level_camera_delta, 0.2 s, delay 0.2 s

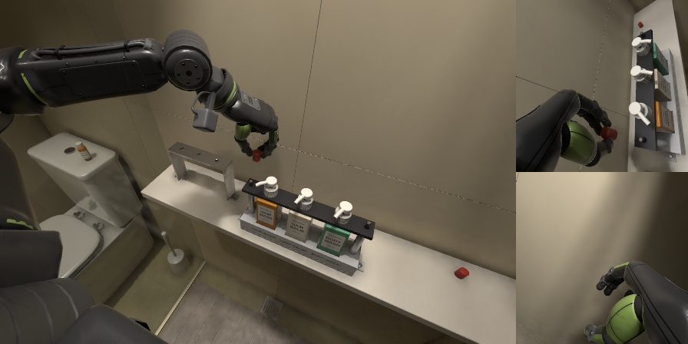R 324 -154 223, 7 96 26, 25 -26 93, 52, tips 15 13 124, 24 81 126, 6 80 125, -10 40 66, -21 39 59. L -4 309 389, -4 98 18, -99 -1 -16, 11, tips 15 -34 124, 24 -61 125, 6 -58 125, -10 -41 57, -22 -42 51. Base. Head 25 44. Camera 536, 0 69 72, 100 0 0

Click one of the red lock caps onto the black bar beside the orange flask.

R500500500500500500501t500500500m500500500l499500500 L487530478501453499489t501490497i499506498m500505498r500500500l501501500 B500500500 E499500
